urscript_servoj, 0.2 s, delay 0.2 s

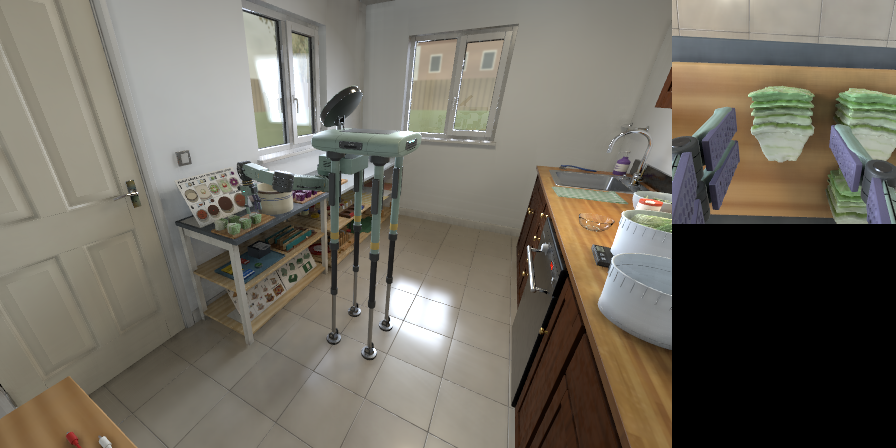R joints -90 104 85 109 73 95 -23, 589 262 877, -9 -1 -100, -6 100 0, 68. Torso joints 603. Base. Camera -627 1330 1467, 47 -78 -41, -86 -52 -1
servoj([-1.5742, 1.8130, 1.4803, 1.8945, 1.2776, 1.6605, -0.3973])
rq_move(111)
set_torso([0.603])
set_base([0.000, 0.000, 0.0000])

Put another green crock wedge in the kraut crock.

servoj([-1.5880, 1.7706, 1.5383, 1.9378, 1.3346, 1.6112, -0.4147])
set_base([0.000, 0.000, 0.0001])
